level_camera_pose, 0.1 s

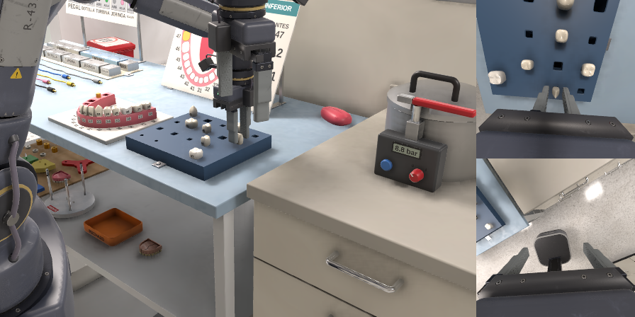R 5 258 761, 0 100 1, 42 1 -91, 110. L -1 459 1113, 0 100 0, 66 0 75, 27. Base. Camera 511, 0 42 91, 100 1 0
R501565440500600501542501409110 L500615528500600500566500575027 B500500500

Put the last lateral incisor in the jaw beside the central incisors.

L500616528500600500566500575027
